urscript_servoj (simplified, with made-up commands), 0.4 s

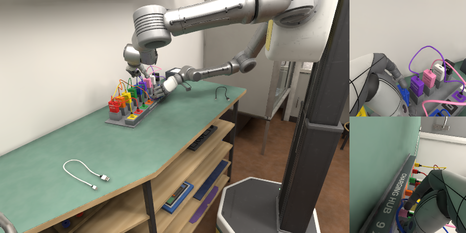R joints 19 25 -42 93 34 -19 -72, 685 -70 872, 87 10 -48, -7 99 8, 11, tips 15 31 134, 17 70 135, 7 47 80, -11 44 72. L joints 76 36 -95 84 67 -14 70, 724 -41 994, -21 -53 -82, -93 37 0, 21, tips 15 -25 123, 17 -78 124, 7 -46 77, -11 -44 68. Torso joints 848. Base. Camera 151 986 1373, 32 -82 -48, -94 -34 -4
right: servoj([0.3382, 0.4374, -0.7392, 1.6231, 0.6016, -0.3381, -1.2507])
right: rq_move(228)
right: set_thumb([0.015, 0.031, 0.134])
right: set_index([0.017, 0.070, 0.135])
right: set_middle([0.007, 0.047, 0.080])
right: set_ring([-0.011, 0.044, 0.072])
left: servoj([1.3229, 0.6298, -1.6665, 1.4648, 1.1773, -0.2514, 1.2142])
left: rq_move(203)
left: set_thumb([0.015, -0.025, 0.123])
left: set_index([0.017, -0.078, 0.124])
left: set_middle([0.007, -0.046, 0.077])
left: set_ring([-0.011, -0.044, 0.068])
set_torso([0.848])
set_base([0.000, 0.000, 0.0000])

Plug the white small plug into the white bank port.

right: servoj([0.3383, 0.4376, -0.7397, 1.6226, 0.6022, -0.3370, -1.2512])
right: rq_move(229)
right: set_index([0.016, 0.070, 0.135])
right: set_middle([0.007, 0.047, 0.079])
right: set_ring([-0.011, 0.044, 0.071])
left: servoj([1.3271, 0.6343, -1.6687, 1.4687, 1.1837, -0.2508, 1.2109])
left: rq_move(177)
left: set_thumb([0.014, -0.017, 0.124])
left: set_index([0.016, -0.085, 0.125])
left: set_middle([0.007, -0.047, 0.080])
left: set_ring([-0.011, -0.043, 0.071])
set_base([0.000, 0.000, -0.0002])
